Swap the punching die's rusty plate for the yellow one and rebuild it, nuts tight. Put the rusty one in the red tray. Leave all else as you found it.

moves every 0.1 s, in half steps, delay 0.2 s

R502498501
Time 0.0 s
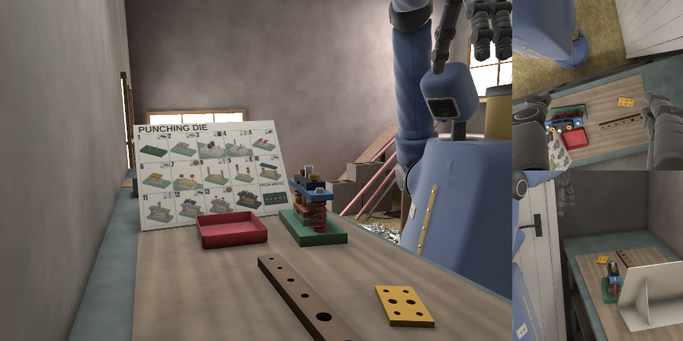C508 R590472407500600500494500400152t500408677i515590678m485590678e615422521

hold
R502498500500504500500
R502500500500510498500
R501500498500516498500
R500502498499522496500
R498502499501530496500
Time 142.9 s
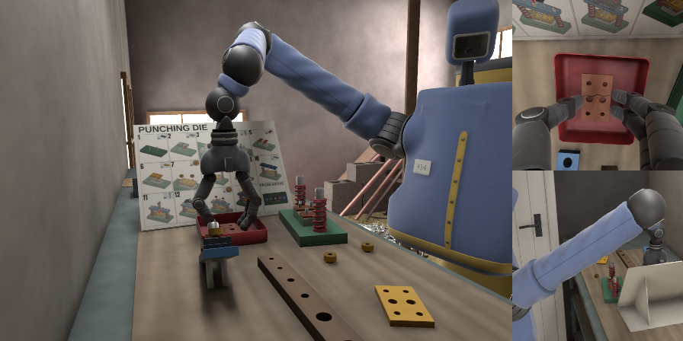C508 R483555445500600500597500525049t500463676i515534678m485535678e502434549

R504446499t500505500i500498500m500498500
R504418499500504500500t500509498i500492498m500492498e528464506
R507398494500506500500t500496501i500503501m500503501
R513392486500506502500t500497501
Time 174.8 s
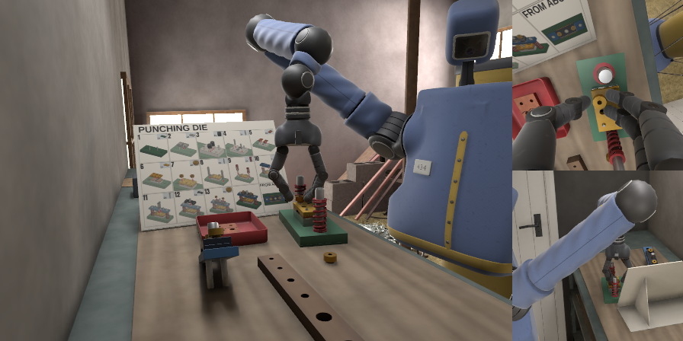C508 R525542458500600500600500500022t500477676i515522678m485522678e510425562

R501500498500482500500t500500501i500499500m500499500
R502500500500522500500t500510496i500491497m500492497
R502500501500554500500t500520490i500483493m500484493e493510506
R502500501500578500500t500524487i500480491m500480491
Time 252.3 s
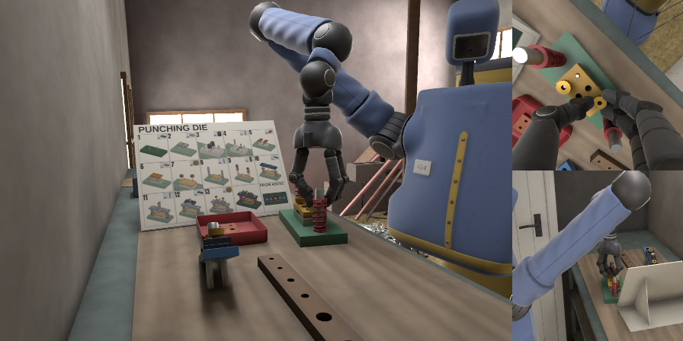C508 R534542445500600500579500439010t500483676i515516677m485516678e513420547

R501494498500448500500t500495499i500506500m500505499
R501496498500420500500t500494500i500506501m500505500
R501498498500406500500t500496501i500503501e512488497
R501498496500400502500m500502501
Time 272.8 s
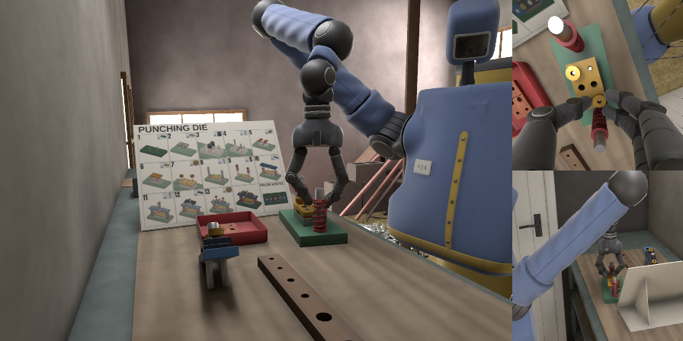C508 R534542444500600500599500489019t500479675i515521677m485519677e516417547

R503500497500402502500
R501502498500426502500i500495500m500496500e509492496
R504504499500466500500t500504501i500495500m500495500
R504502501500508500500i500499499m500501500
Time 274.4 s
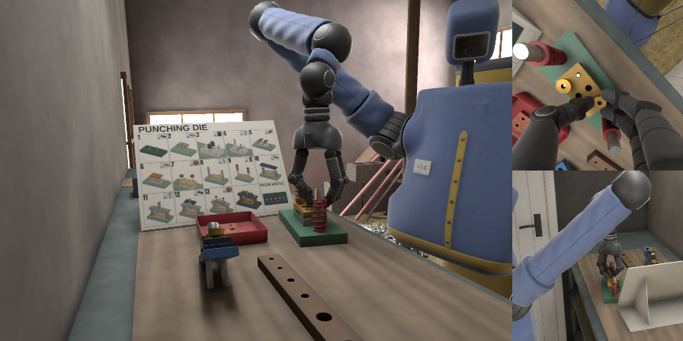C508 R534543445500600500582500443009t500483675i515515677m485515677e513420547

Rt500517492i500488495m500487495
R501496498500498500500t500504499i500497499m500497499
Rt500499500i500501500m500501500
R502492500t500498500i500503500m500503500
R501490498500490502500t500497500i500503500m500503500
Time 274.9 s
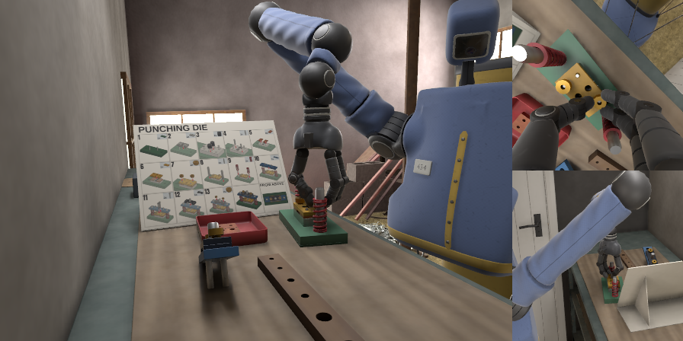C508 R534543445500600500582500443010t500483675i515515677m485515677e513420547

R501492498500456502500t500497500i500503500m500503500
R503496497500426500500i500502500e512490497
R503498497500414500500
R503498497500412500500i500502500m500502500
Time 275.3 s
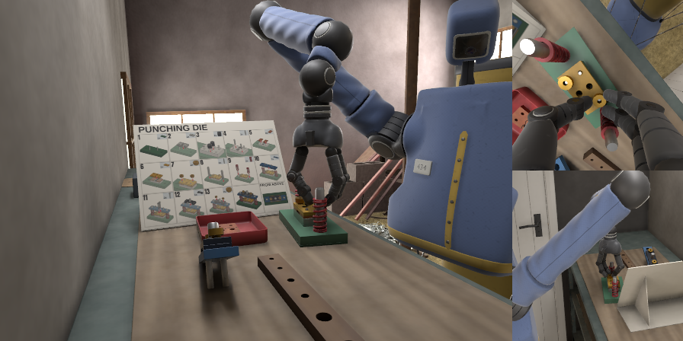C508 R534542444500600500589500455017t500479676i515519677m485519677e514419547

R501498498500410502500t500498500i500503500m500502500e514486497
R501498498500410502500m500502500
R505496497500410500500m500502500e514486499
R503498497500422500500t500503501i500496501m500497501
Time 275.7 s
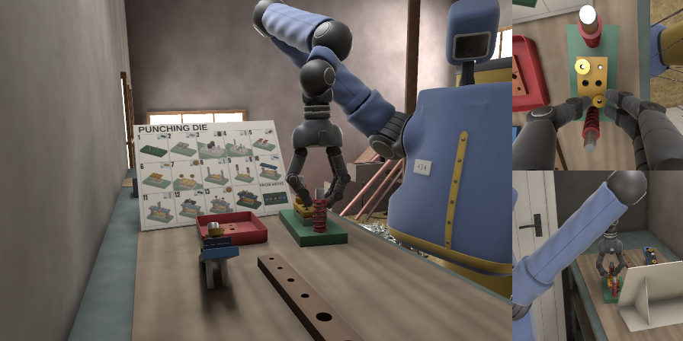C508 R533542444500600500598500518021t500478676i515521677m485521677e517416546

R503502497500454500500t500503501i500496501
R504506499t500503501
R502504500500502500500t500505500i500499500m500495500
Rt500505500m500494500
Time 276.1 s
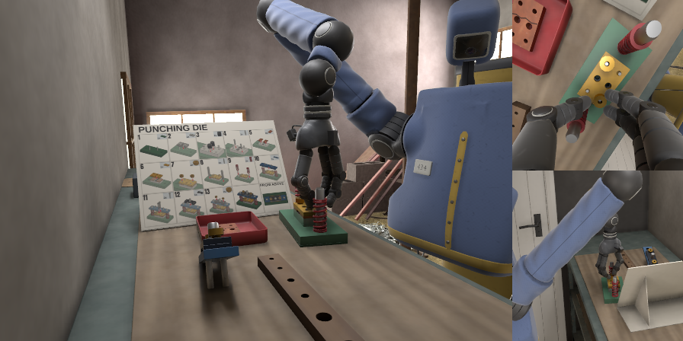C508 R534542443500600500576500565019t500478677i515520678m485520678e519413545

R502498500498506500500t500505500m500499500
Rt500507497i500492497m500493497
Rt500518491i500483493m500485493
Rt500528485i500476490m500476489
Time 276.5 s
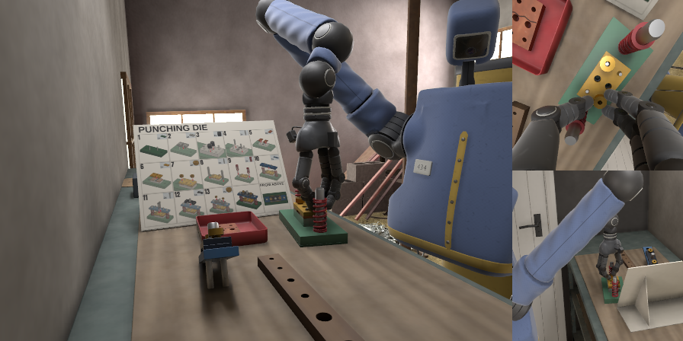C508 R534543443500600500577500563015t500482677i515520679m485518679e519414546

Rt500528485i500476490
hold
Rt500522489i500481493m500483493
Rt500519491i500484494m500485494
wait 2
R504496501500522500500e500500500
R502496501500544500500
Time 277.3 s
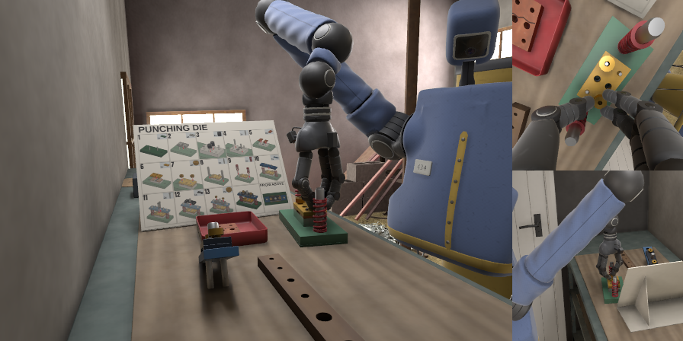C508 R534543444500600499578500563010t500483676i515517678m485516677e519414546

R502496501500554500500t500521490i500483494m500484494
R502496501500554500500t500524488i500481492m500482492
R502496501502538500500t500521490i500484494m500485494
R504496499502520500500t500520490i500485494
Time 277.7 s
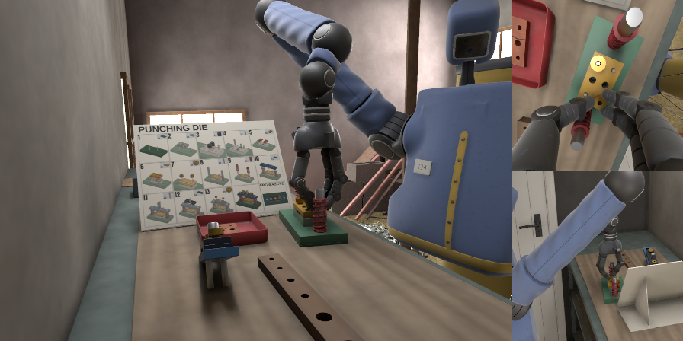C508 R534543444500600499591500541009t500484676i515516677m485515677e518415546

Rt500521490
Rt500524488i500483492m500482492
Rt500526486i500481491m500480491
Rt500528485i500480491m500479490
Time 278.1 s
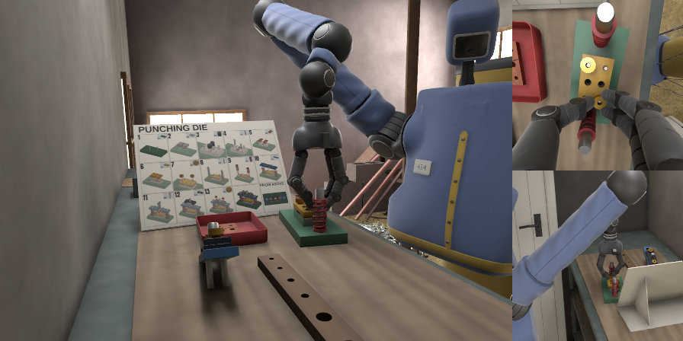C508 R534543444500600500597500524009t500484676i515515677m485515677e516416546

R504496499500504500500
R504496499500522500500e499502504
R504496499500542502500
R504494501500554502500
R504496499500554500500
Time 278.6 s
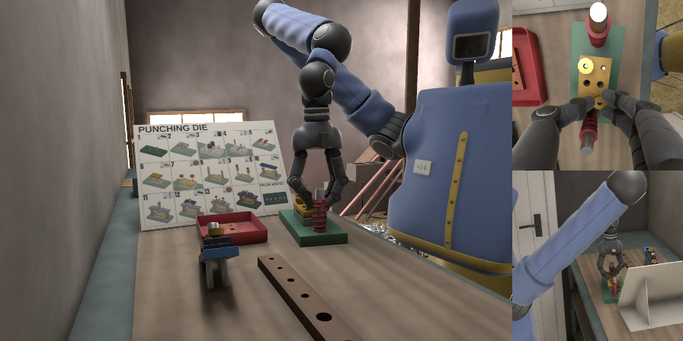C508 R534543444500600500599500514008t500484676i515515677m485515677e516416546

R504496499500540500500e491506506
R504494499500522500500
hold
hold
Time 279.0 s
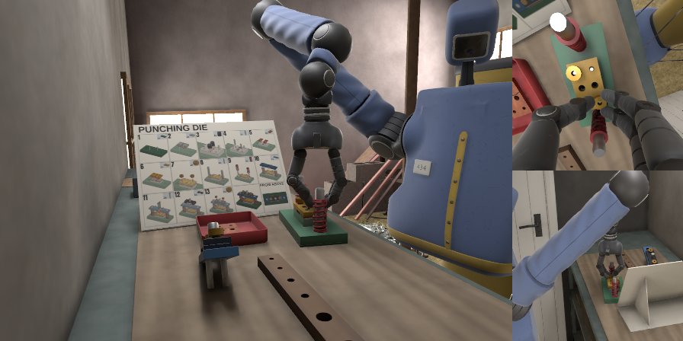C508 R534543445500600500598500483008t500484675i515514677m485516677e515418547

R504496499500524500500
R504496499500546500500
R504494499500556500500e492510502
R504494499500554500500
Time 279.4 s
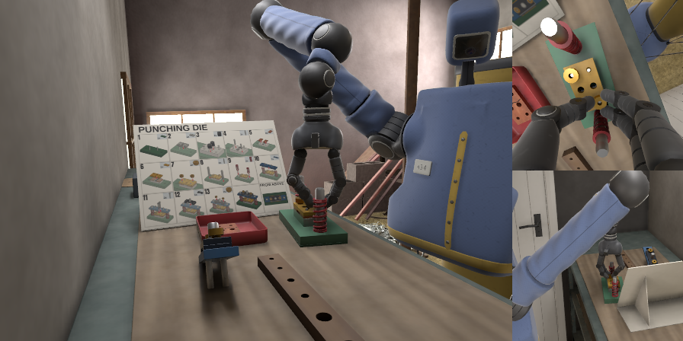C508 R534543445500600500596500471008t500484675i515514677m485516677e515418547

R504496499500540500500
R503496497500524500500i500483492m500476489
hold
hold
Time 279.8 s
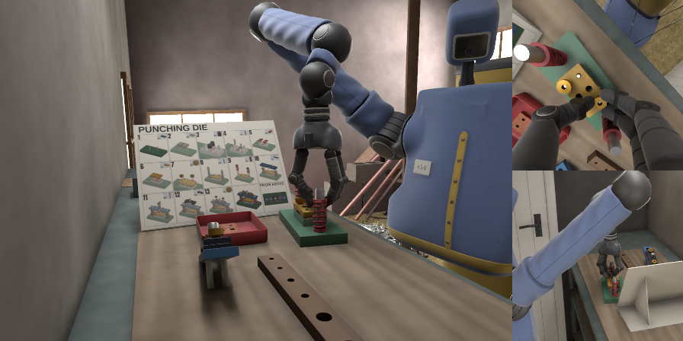C508 R534543445500600500582500443008t500484675i515513677m485517678e513420547

R503494497500502502500t500521490i500487495m500482493
R503494497500500502500t500507497i500496498m500494498
R503492497500500500500t500499500i500501500m500501500
R503488497500496500500t500498500i500502500m500502500
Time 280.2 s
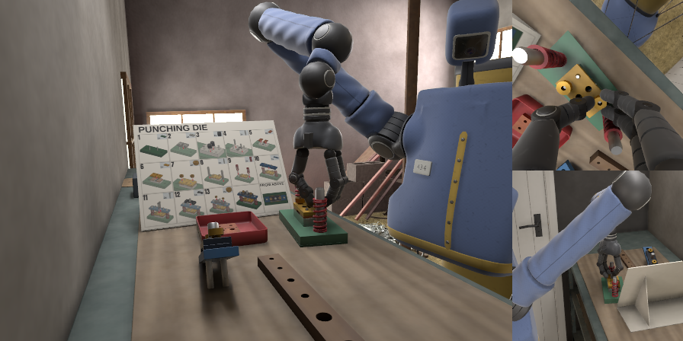C508 R534543445500600500581500442009t500484676i515513677m485517678e513420547

R501490496500466500500t500498500i500504500m500503500e507490502
R501492496500432500500t500497500i500504500m500504500e513486501
R501498496500416500500t500495500i500507500m500504500e510488500
R501498498500412500500i500507500m500503500
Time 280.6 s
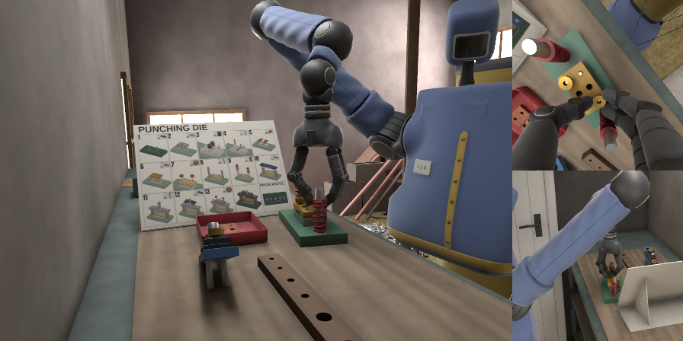C508 R534541445500600500590500457015t500481676i515517678m485519678e514419547

R501498498500412500500t500497500i500505500m500502500e510488500
R503498497498412500500
R505498497499412502500t500499500
R504498499500418502500t500503500i500497500m500496500e514488499
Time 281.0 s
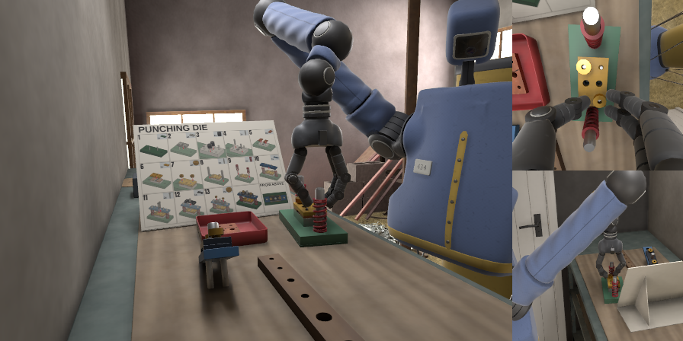C508 R534542444500600500598499520025t500476676i515523678m485523678e517416546

R503502497500448500500t500504500m500495500
R503504497500480500500i500496500
R502504500500498500500t500504500i500496500m500495500
R502500500500504500500t500504500m500495500
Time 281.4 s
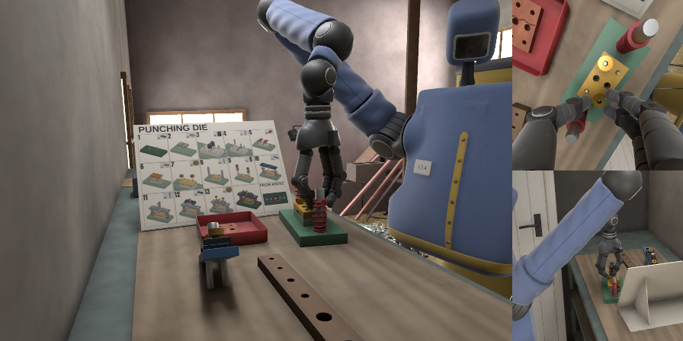C508 R534542444500600500578500562020t500478676i515521678m485520678e520413546

R502498500500506500500t500504500i500496500m500499500
R502498500500506500500t500504498i500497499m500496498
Rt500515494i500489496m500487495
Rt500524488i500481492m500479491
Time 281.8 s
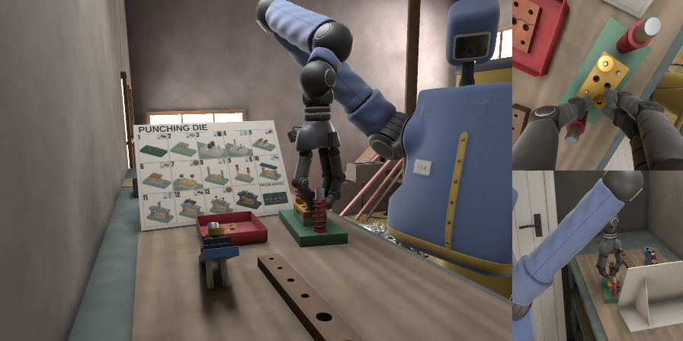C508 R534542444500600500579500561015t500481677i515519678m485518679e519414546

Rt500519491i500485494m500484494
Rt500519491i500485494m500485494
R504496499500504502500t500522490i500483493m500483493
R502496500500522502500t500525488i500481492m500480492
R502496501500540500500t500527486i500478491m500478490e493506504
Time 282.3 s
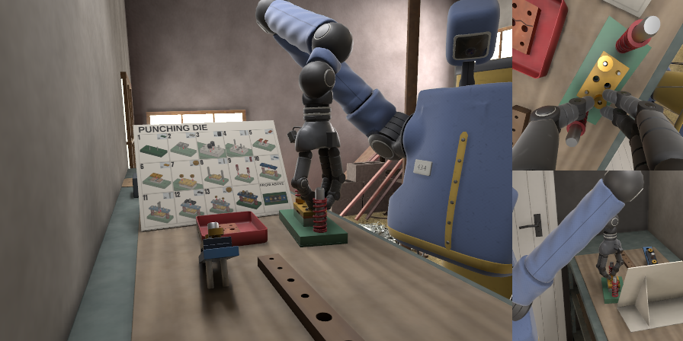C508 R534543444500600500580500560010t500483675i515517677m485515677e519414546

R502496501500552500500t500524488i500481492m500480492
R502496501500552500500t500523489i500482493m500481492
R502496500500538500500t500520491i500487495m500484494
R504496499500520500500t500522489i500486494m500481492
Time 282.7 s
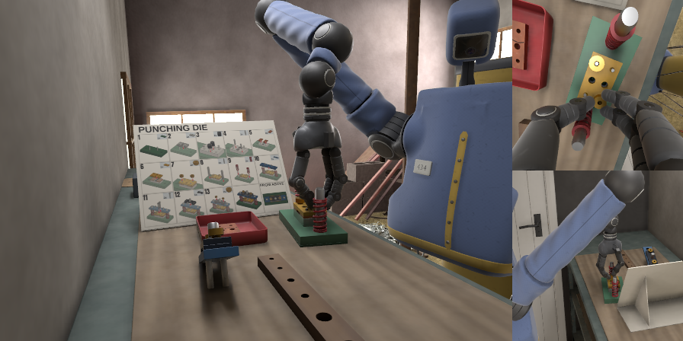C508 R534543444500600500592500538008t500484675i515515677m485515677e518415546

R504498499500508500500t500525487i500484492m500477489
Rt500526486i500483492m500476489
hold
hold
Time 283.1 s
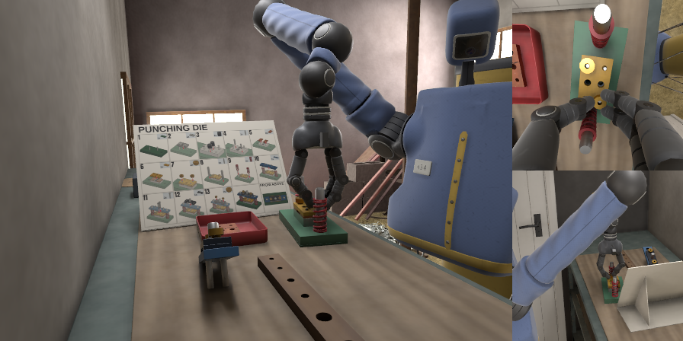C508 R534543444500600500598500521008t500484675i515514677m485516678e517416547

R504496499500524500500e498504499
R504496499500546500500
R504498499500556500500
R504498499502554500500e492510500
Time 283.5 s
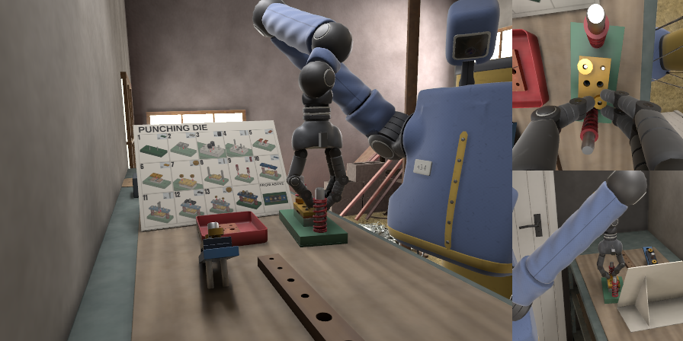C508 R533543444500600500599500511008t500484675i515513677m485517678e516416547

R504498499502540500500m500474488
R505498497500524500500i500486493
hold
hold
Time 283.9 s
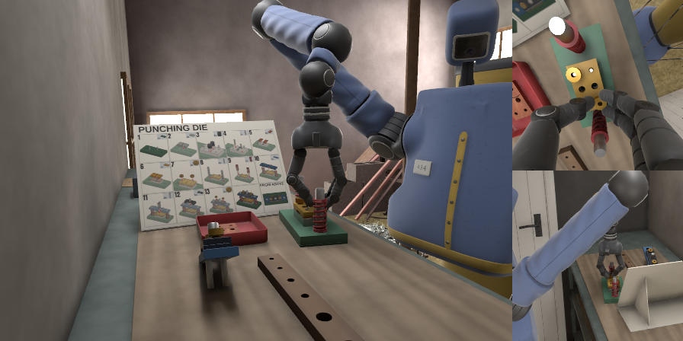C508 R534543445500600500598500480008t500484675i515511676m485518678e515418547

Ri500489495m500471487
hold
Rt500520491i500492496m500478491
Rt500507498i500497499m500492498
Rt500499500i500501500m500501500
Rt500498500i500502500m500502500
Rt500497500i500504500m500503500
Rt500497500i500505500m500504500
Rt500493500i500512501m500505500
Ri500515502m500505500
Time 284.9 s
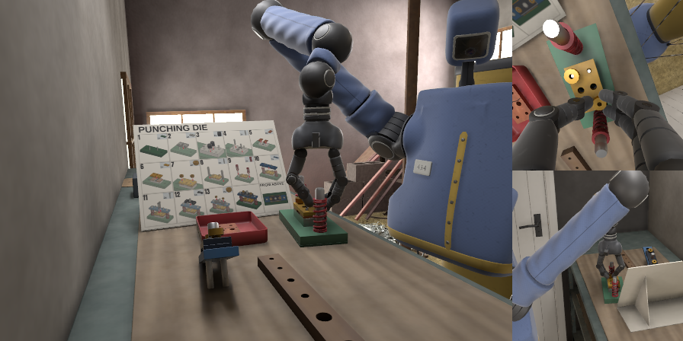C508 R534543445500600500597500477013t500481676i515511676m485521678e515418547

Ri500516502
Rt500499501i500509502m500501500
R502494500t500500501i500501501m500499500
R502482500
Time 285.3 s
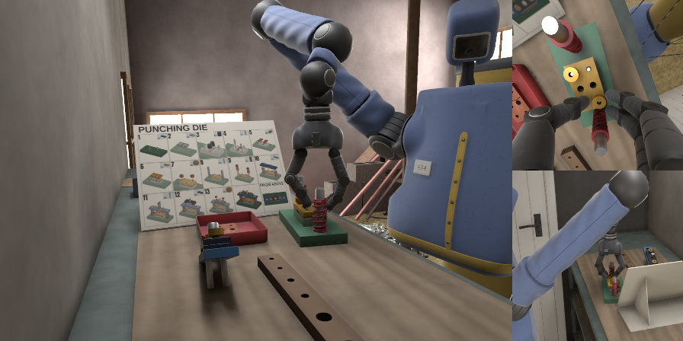C508 R534543444500600500597500477028t500474676i515525677m485526678e515418547

R502470501i500497500
R507468513500490500500i500498500
R513474528500480500500
R519484543500472502500e512486542
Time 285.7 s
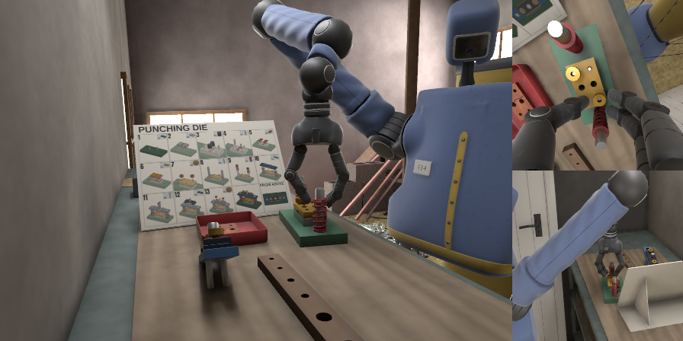C508 R534540444500600500597500477029t500474677i515526678m485525678e516417548

R521492553500468502500e512488549
R521500553502468500500e506496548
R518506549502470500500e500504543
R514518532502476500500e494510524
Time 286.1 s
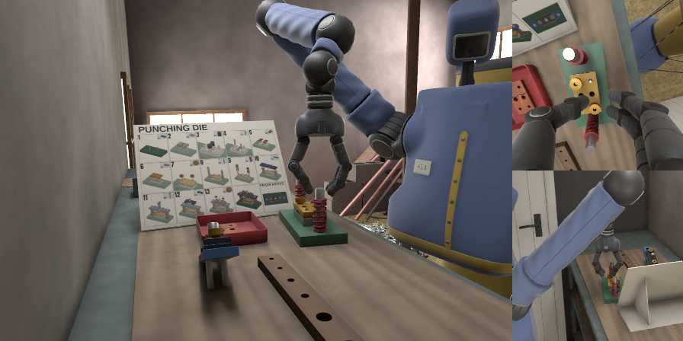C508 R537536453499600499600501496028t500474677i515525678m485525678e519414557

R510526514500484500500e487514505
R504526501e486514495
R502516500
R502512500t500499500
